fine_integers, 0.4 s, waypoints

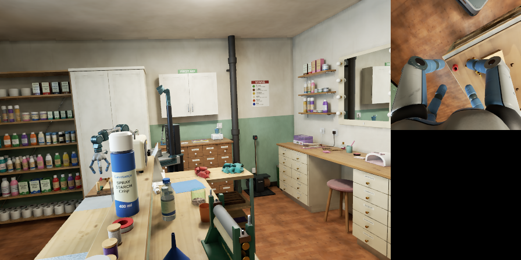R 648 249 91, -1 0 -100, 10 99 0, 73, tips 0 -46 157, 46 0 157, 0 46 158, -45 0 157. Base. Camera 939 2206 564, -53 -84 -10, -84 54 -6
64761,24919,9071,-1610,-31262,36,7271,0,-4594,15706,4554,0,15694,0,4577,15760,-4528,0,15746,0,0,0

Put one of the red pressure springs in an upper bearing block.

65012,25030,8932,-1648,-31375,28,7278,0,-4658,15697,4554,0,15688,0,4566,15708,-4540,0,15744,4,0,-1
